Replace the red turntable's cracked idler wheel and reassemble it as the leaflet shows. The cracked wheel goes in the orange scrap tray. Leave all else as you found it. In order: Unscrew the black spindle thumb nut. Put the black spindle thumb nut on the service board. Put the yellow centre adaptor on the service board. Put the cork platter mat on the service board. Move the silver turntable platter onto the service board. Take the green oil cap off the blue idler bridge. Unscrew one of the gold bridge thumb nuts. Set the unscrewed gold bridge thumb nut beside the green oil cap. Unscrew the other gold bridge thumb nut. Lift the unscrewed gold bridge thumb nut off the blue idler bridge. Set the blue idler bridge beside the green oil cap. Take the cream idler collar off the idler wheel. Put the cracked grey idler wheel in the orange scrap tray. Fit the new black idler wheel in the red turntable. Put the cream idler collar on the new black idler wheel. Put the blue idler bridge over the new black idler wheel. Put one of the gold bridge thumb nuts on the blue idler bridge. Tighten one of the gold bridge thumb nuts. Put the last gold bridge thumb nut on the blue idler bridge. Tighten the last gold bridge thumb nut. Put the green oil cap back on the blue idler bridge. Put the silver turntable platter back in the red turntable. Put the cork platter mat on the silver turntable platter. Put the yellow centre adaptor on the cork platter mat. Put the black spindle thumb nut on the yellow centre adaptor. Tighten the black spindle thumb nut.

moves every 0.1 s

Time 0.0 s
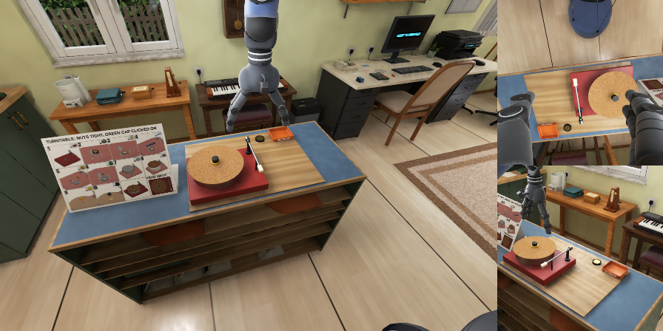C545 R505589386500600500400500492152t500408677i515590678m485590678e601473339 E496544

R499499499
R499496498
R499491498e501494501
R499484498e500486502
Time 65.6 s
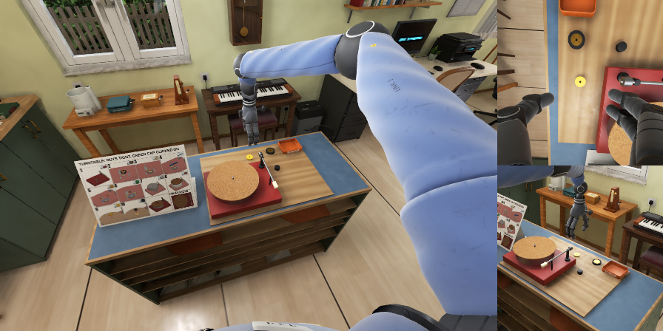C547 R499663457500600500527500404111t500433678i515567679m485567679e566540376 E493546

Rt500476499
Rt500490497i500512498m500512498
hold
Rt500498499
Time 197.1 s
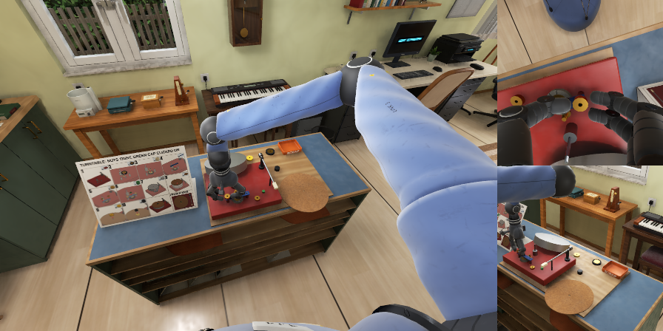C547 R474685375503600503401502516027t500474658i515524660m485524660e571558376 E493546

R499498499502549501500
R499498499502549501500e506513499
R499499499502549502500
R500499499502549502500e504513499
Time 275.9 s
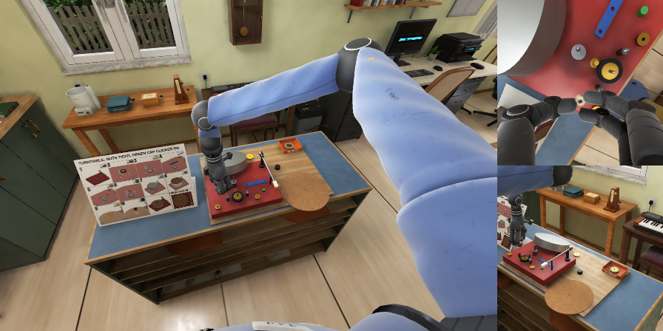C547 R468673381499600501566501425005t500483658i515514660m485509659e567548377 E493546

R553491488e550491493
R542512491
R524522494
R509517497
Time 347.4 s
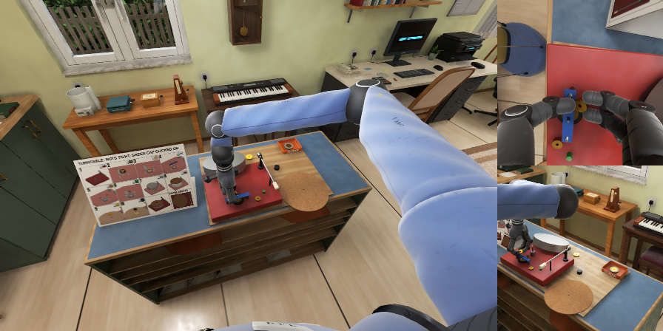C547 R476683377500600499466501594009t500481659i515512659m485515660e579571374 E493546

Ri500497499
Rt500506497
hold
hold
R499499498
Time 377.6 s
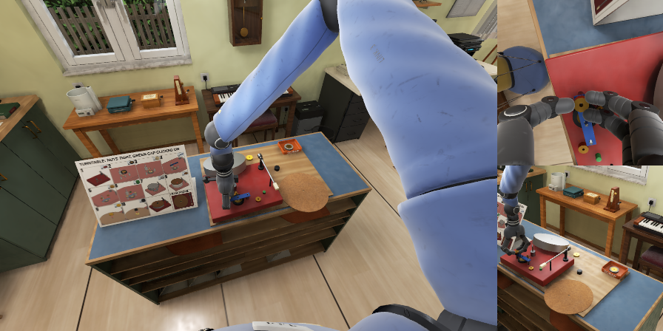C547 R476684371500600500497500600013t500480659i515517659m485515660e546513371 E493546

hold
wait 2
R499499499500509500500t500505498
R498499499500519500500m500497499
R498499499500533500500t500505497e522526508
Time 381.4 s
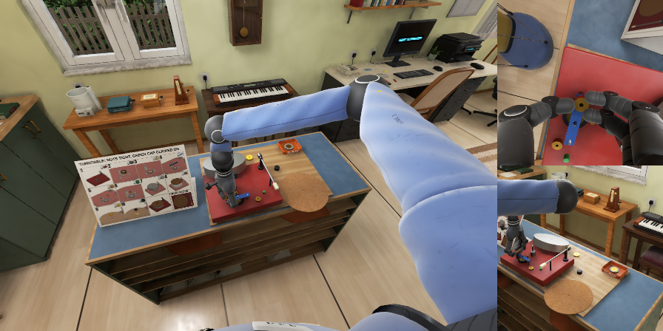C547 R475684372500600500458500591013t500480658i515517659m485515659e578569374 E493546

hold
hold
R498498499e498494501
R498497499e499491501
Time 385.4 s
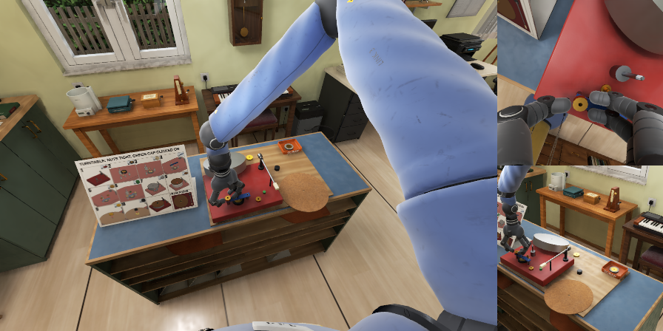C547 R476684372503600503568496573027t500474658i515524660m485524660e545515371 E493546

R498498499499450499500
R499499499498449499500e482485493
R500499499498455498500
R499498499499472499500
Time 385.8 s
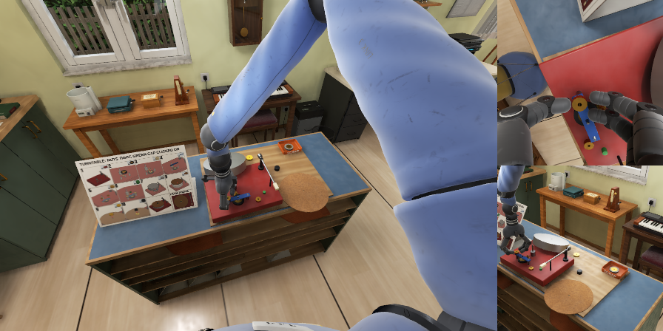C547 R476684372503600503510497599027t500474658i515524660m485524660e537508368 E493546

hold
R500499500500499500500
hold
Rt500505500i500495500m500495500
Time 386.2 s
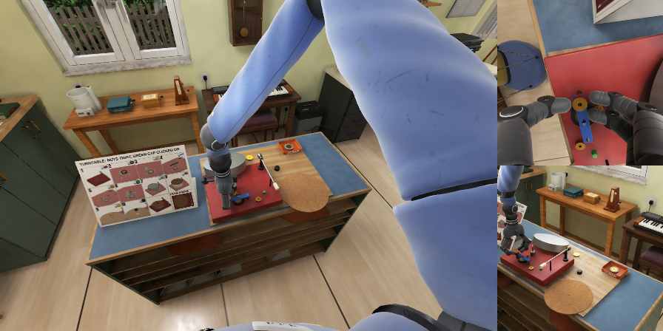C547 R476684372503600503494497600027t500474658i515524660m485524660e536507368 E493546

Re505507503
R499500499i500495500m500495500e510511505
Rt500498500i500495500m500495500e512513506
R499500499500501500500i500495500m500495500e510512505
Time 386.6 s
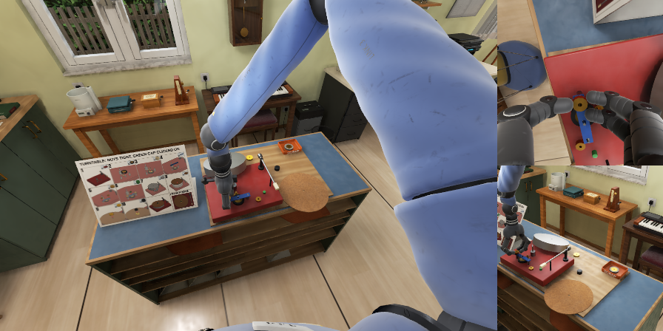C547 R476684372503600503494497600018t500477659i515518660m485518660e539510369 E493546

R499500499500502500500i500495500m500495500e507509504
R499500499501507500500i500495500m500495500
R499499498501522500500t500503499i500499499m500499499
R499499497501536501500t500506498i500498498m500498498e507509503
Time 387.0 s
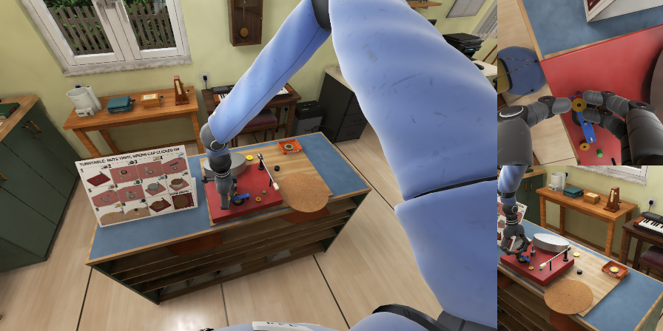C547 R476684372503600503509497599016t500476659i515513660m485514661e542513370 E493546

R500499498502544502500t500509497i500497498m500496497
R499499498502548502500i500496498m500495497e514514505
R499499499502551502500t500508497i500494497m500493497
R499499499502553501500
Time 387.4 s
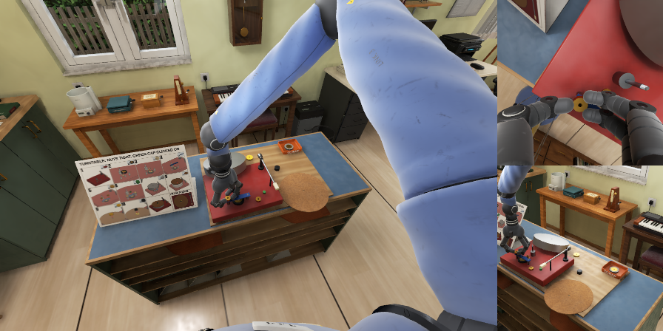C547 R476684372503600503571496571013t500479658i515514660m485515660e548518372 E493546

R499499499502552501500
R499499499502552502500e516519505
R499499499502552502500
R500499499502553502500
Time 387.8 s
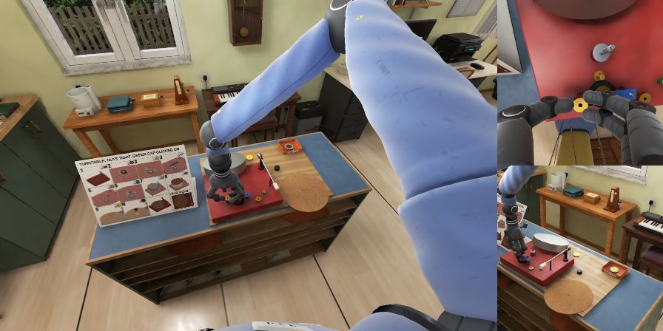C547 R475684372503600503600497502012t500479658i515514660m485514660e554526374 E493546

R499499499502552501500
R499499499502552501500e511518503
R499499499502550501500
R499499499502550502500
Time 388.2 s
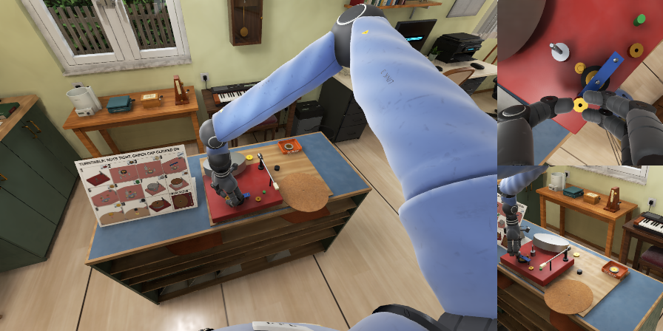C547 R475684372503600503580499440012t500479658i515514660m485514660e560533375 E493546

R499499499502549502500e512519502
R499499499502549501500
R499499499502550501500
R499499499502550501500e509518501
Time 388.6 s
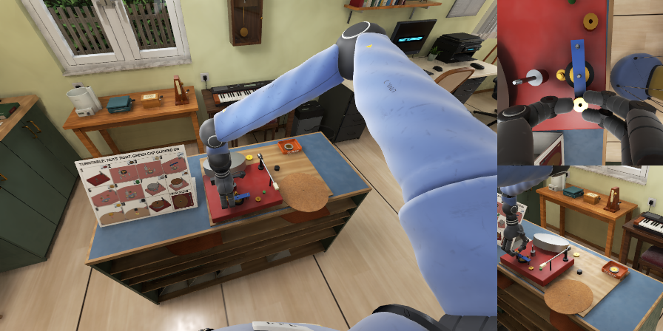C547 R475684372503600503510502401012t500479659i515514660m485514660e565541376 E493546

R499499499502549501500
R499499499502550501500
R499499499502550502500e508518500
R499500499502549502500
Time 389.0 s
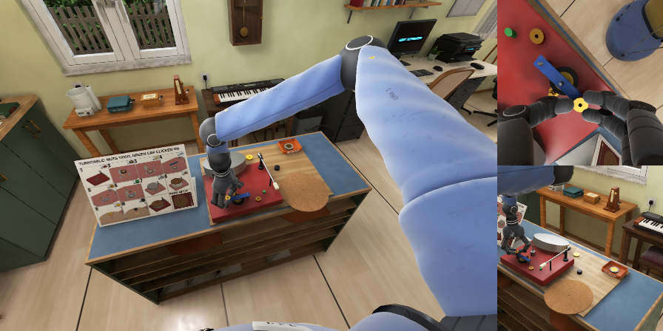C547 R475683372503600503442504419012t500479659i515514660m485514660e568547376 E493546

R499499499502550501500
R499499499502550501500e506516500
R499499499502549502500
R499499499502550502500e508515499
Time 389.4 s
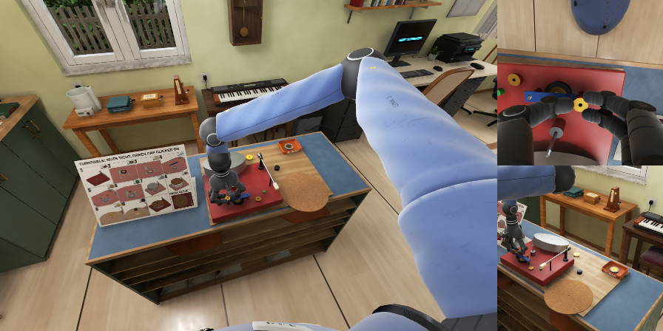C547 R475684372503600503402504478012t500479659i515514660m485514660e571555376 E493546

R499499499502550502500
R499500499502550501500e505515499
R499499499502550501500
R499499499502550502500e504512499
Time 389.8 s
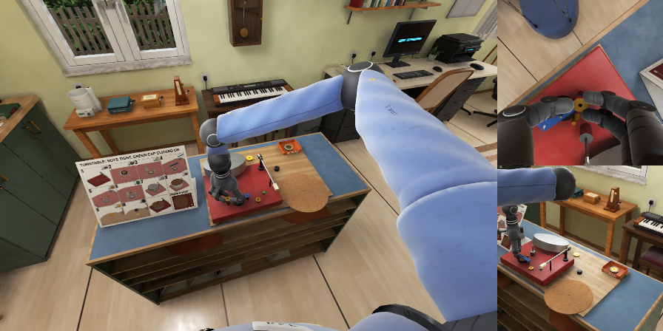C547 R475685372503600503413502549012t500479659i515513659m485514660e573562376 E493546

R499499499502550502500
R499499499502546502500
R499499499501529501500
hold
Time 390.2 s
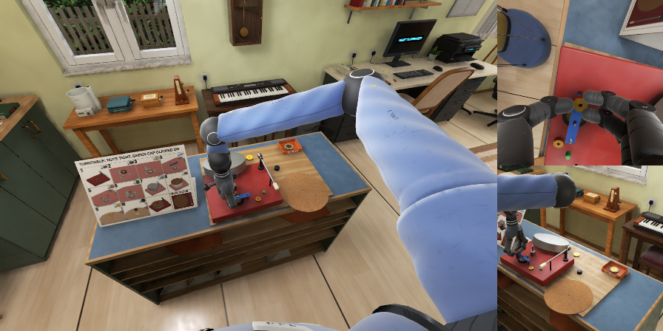C547 R475684372503600503457499591012t500479658i515514660m485514660e574565375 E493546

hold
hold
R499499499500499500500t500504498i500497499m500497498e498492501
R499498499500496500500t500499500i500499500m500499500e498486501
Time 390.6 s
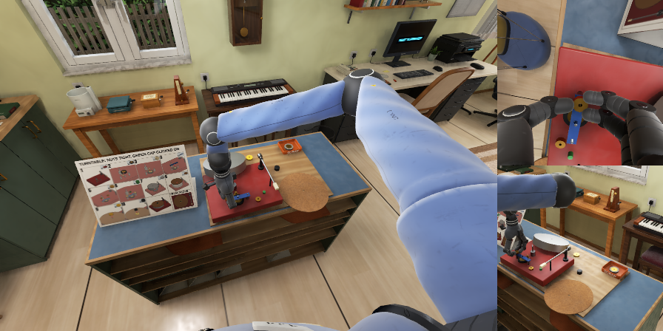C547 R475684372503600503458499591012t500479658i515514660m485514660e574564376 E493546

R499498499500487499500t500499500i500502500m500502500e495480502
R499498499499477499500t500497500i500503500m500503500
R500498498499464499500t500497499i500504499m500504499e497486501
R500497499498455499500t500494501i500509500m500509500
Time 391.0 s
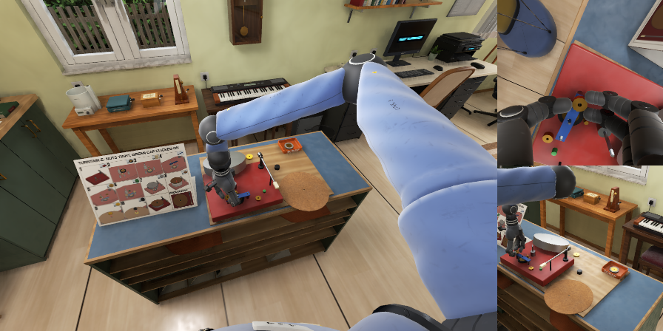C547 R475682372503600503431500573019t500475658i515517660m485517660e572556376 E493546

R500499499498450498500t500497500i500507500e496485501
R499500499498449498500t500501500
R499498499499450498500m500502500e493486500
R499500498498449498500
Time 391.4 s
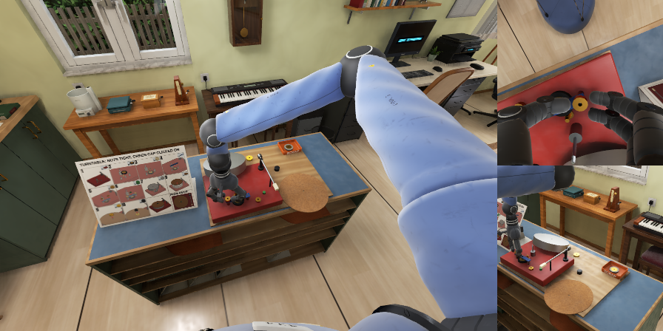C547 R475684372503600503401503517028t500473658i515524660m485524660e569551376 E493546

R499498499498450498500
R499497499498453499500e500494500
R500498499498455499500
R500499499499454498500
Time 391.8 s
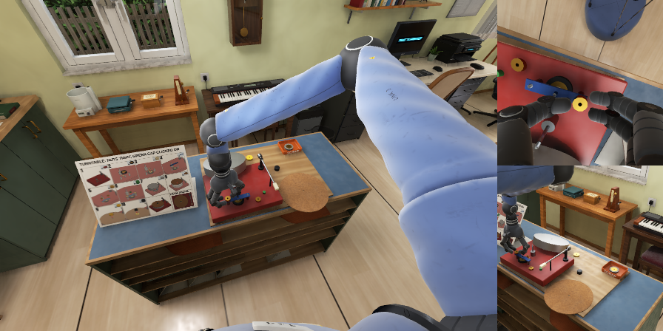C547 R475684372503600503415504448027t500475658i515524660m485524660e568547376 E493546

R499500499499451498500e493487500
R498499499498449498500
R498498499498450498500e492484499
R500499499498450498500
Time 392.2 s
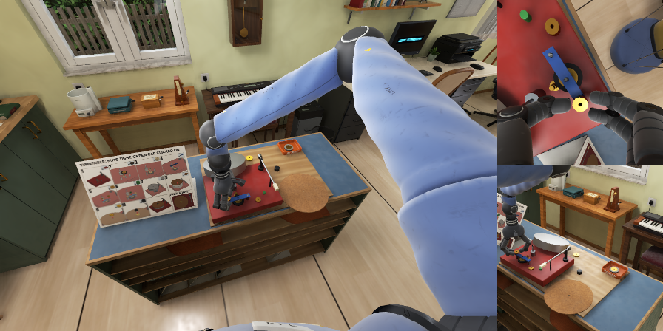C547 R475685372503600503471504405027t500475658i515524660m485524660e564541376 E493546

R500498499498451499500e492483498
R499498499498450499500
R499499498499449498500
R499499499499450498500e489484498
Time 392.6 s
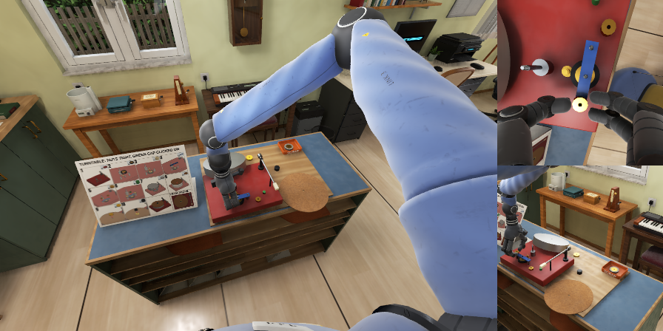C547 R475684372503600503551501414027t500475658i515524660m485524660e559533376 E493546

R499498499498450498500
R500498499498450498500
R500499499498450498500e489484497
R499498499498449499500
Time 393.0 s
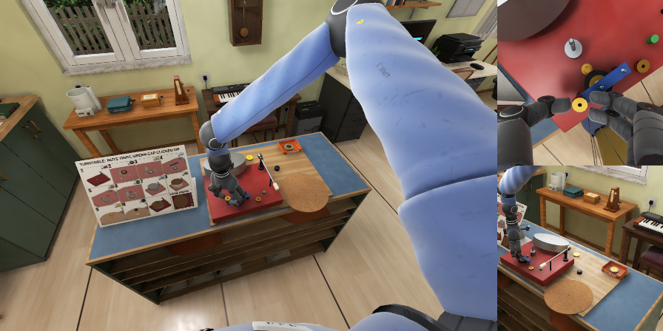C547 R476684372503600503595498470027t500475658i515524660m485524660e554526374 E493546

R499498498498449499500e485482495
R500499499498449498500
R499498499499450498500
R499498499498450498500
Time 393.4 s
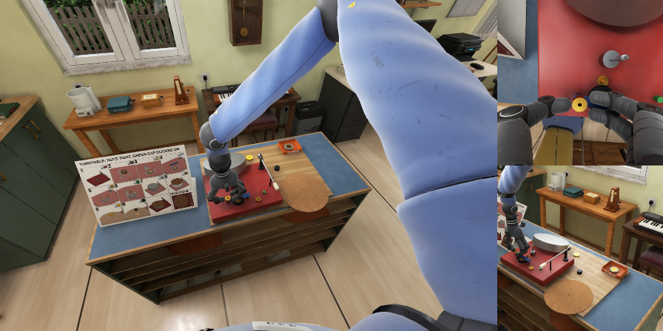C547 R476684372503600503590496543027t500475658i515524660m485524660e547517372 E493546

R499499499498449498500e483484494
R499499499498449499500
R499498499498450499500e482484493
R500498499498448498500
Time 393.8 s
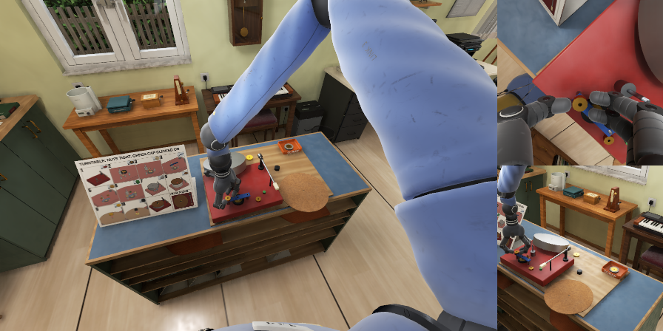C547 R476684372503600503537496593027t500475658i515524660m485524660e539510369 E493546

R499498499499452498500
R499499499499469499500
hold
R500499499500498500500
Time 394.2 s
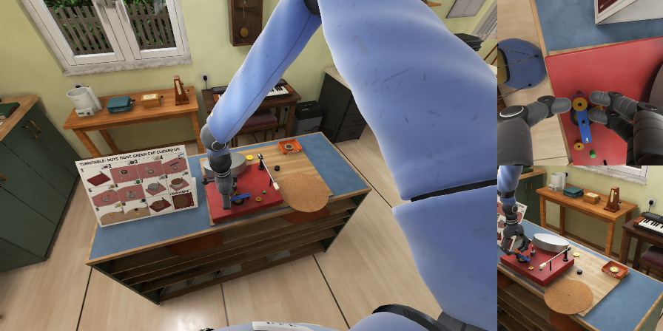C547 R476684372503600503491497600027t500475658i515524660m485524660e534506367 E493546

hold
hold
R498500499t500504500i500496500m500495500e504506503
Rt500505500i500495500e508510505
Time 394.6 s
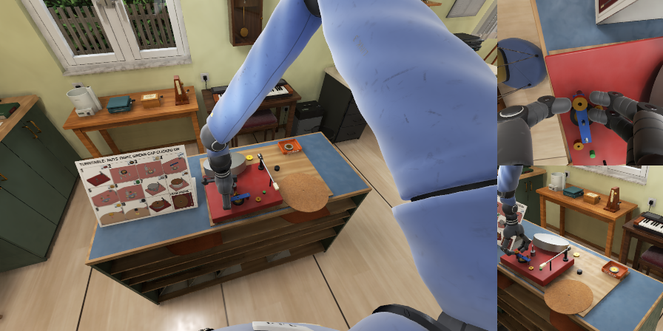C547 R476684372503600503491497600025t500476658i515523660m485523660e534506367 E493546

R499500499500501500500i500495500m500495500e511512506
Rt500498500i500495500m500495500e511510505
R500499499500502500500i500495500m500495500
R499499499500506500500i500495500m500495500
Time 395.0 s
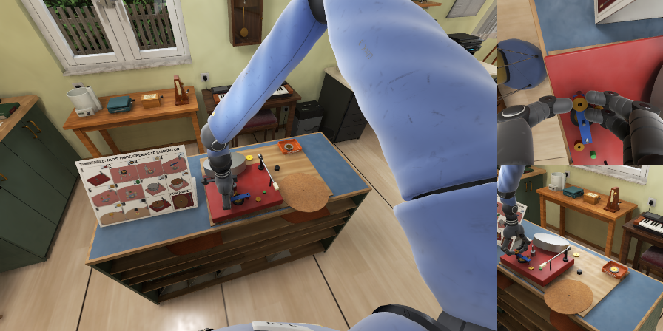C547 R476684372503600503493497600018t500476659i515517660m485517660e538509369 E493546

R499499499501524500500i500495500m500495500
R499500498502542501500i500501500m500495500
R500500498502550502500t500503499i500500499m500499499
R500499498502552502500t500506498i500498498m500497497
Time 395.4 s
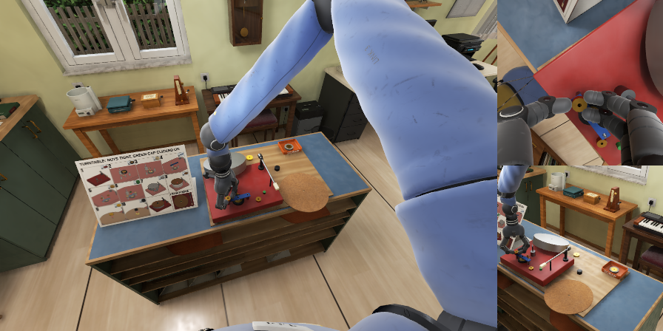C547 R476684372503600503542496590016t500476658i515515660m485514661e545515371 E493546

R499499498502552502500t500508497i500494497m500495496e519521507
R498499498502552502500t500508497m500494497
R498499499502552502500t500508497i500493497
R498499499502551501500m500493497e514519505
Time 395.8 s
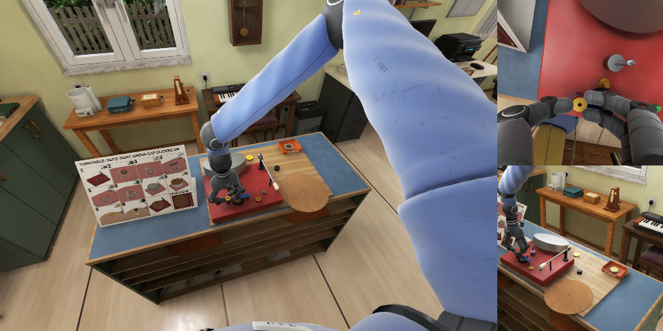C547 R476684372503600503589496545014t500478658i515515660m485514660e552523374 E493546

R499499499502551501500i500492497
R499500499502550502500
R499500499502549502500e513518503
R499500500502550502500
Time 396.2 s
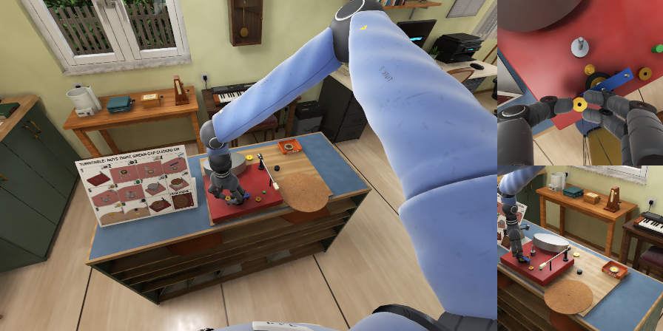C547 R476684372503600503594498465014t500478659i515514660m485514660e558530375 E493546

R498500500502551502500
R499500500502550502500
R499500500502550501500e509517502
R499500500502550501500
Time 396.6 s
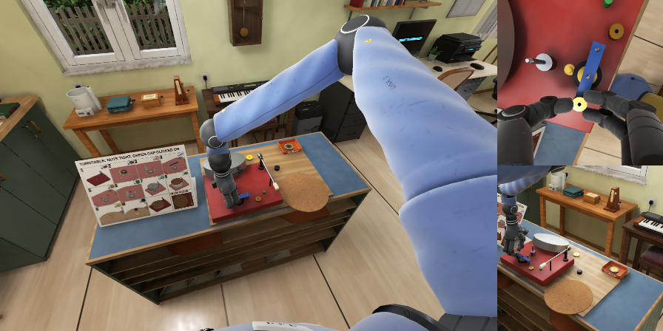C547 R475684372503600502545501411014t500478659i515514661m485515661e562538376 E493546

R499501500502550502500
R499500500503550502500e511519501
R500500500503549502500
R499500500502550501500
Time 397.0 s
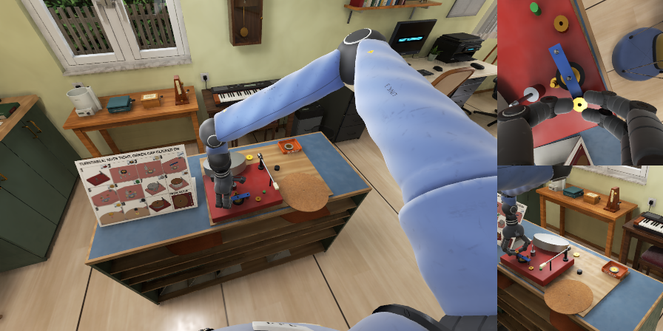C547 R475684372503600503483504402013t500479658i515515660m485514661e566545377 E493546

R499500500502548502500e507518500
R499501500502546502500e503506500
R500501500502546502500
R500501500502546501500
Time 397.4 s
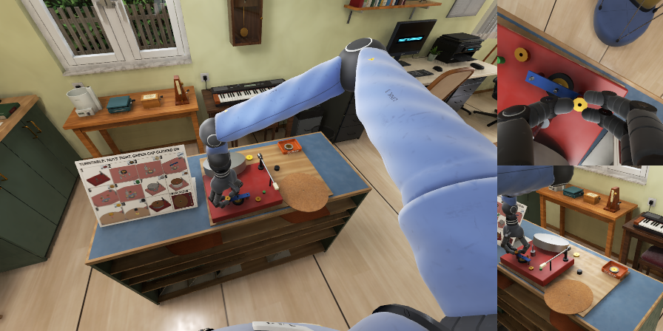C547 R475684372503600503419504442013t500479658i515515660m485514661e568549377 E493546

R500501500502549501500e507515500
R500501500502550502500
R500501500503550502500
R500501500503550501500e506515499
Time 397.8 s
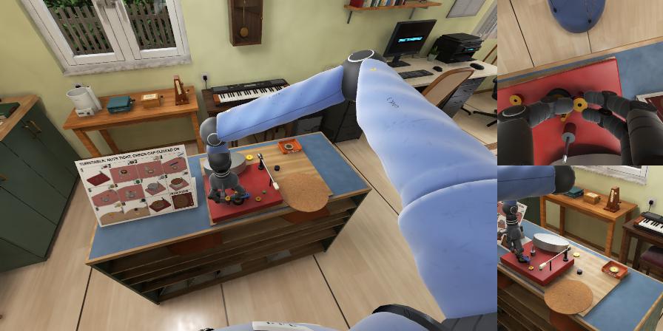C547 R475684372503600503401503510013t500479658i515515660m485514661e571556377 E493546

R500500499502550501500i500492496m500495497
R500501499502550502500e506514499
R500501499503550502500
R500500499503548501500
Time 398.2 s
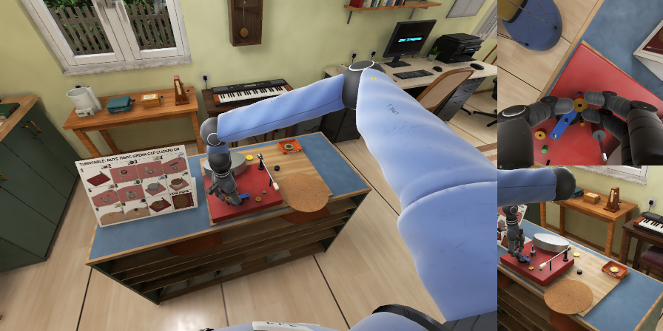C547 R475684372503600503427500568013t500479658i515515660m485514661e574561376 E493546

R500500499501533501500
R500500499501514500500
hold
hold
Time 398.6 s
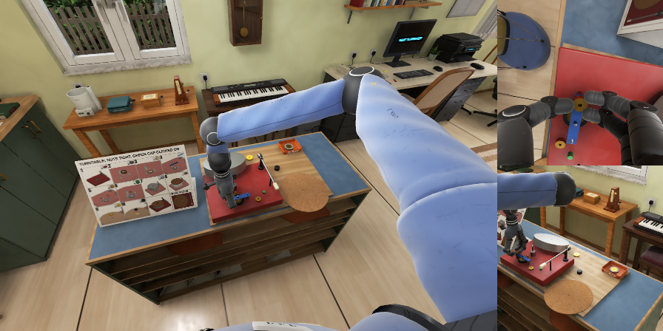C547 R475684372503600503459499591013t500479658i515515660m485514661e574564376 E493546

R499500499500498500500t500505498i500493497e498491501
R499499499500495500500t500502499i500497499m500498499e496485501
R499499499500487499500t500499500i500501500m500501500e492479502
R499499499499476499500t500498500i500502500m500502500
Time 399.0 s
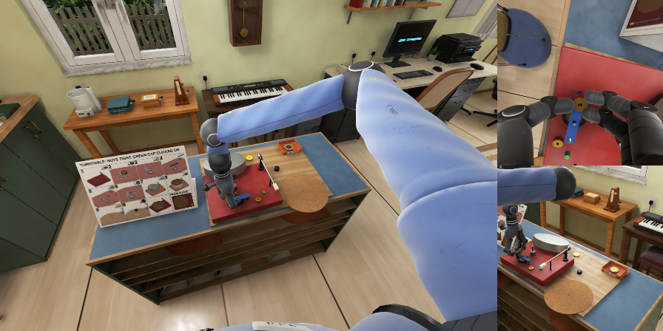C547 R475685372503600503451499587014t500478658i515515660m485514661e572559376 E493546

R499498499499463498500t500497500i500504500m500503500e494486501
R499497499499453498500t500496500i500504500m500504500
R499499498498450498500t500494501i500507500m500509499e494483501
R499500498498449498500t500497501
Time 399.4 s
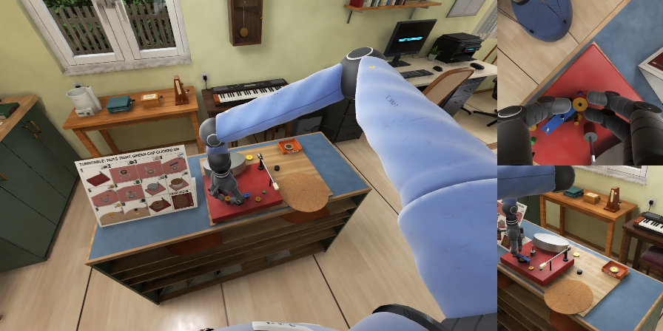C547 R475685372503600503409502542024t500474658i515520660m485520661e569553376 E493546

R498498499498452499500t500501500m500505499
R499500498498454499500t500502500e500497499
R500498500499454498500t500502500
R500498499499452498500
